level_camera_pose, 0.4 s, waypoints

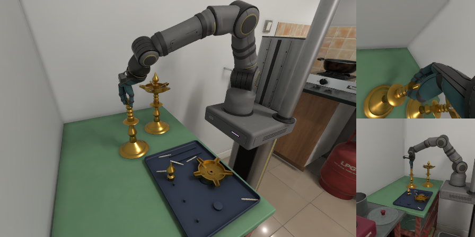R -178 244 557, 0 100 0, -73 0 68, 20, tips 12 24 104, 17 56 105, 4 58 105. Base. Camera 467, 2 48 88, 100 -4 0
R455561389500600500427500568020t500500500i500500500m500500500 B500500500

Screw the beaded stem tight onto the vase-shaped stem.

R455561389500600500450500587006t505532486i499480492m500488496
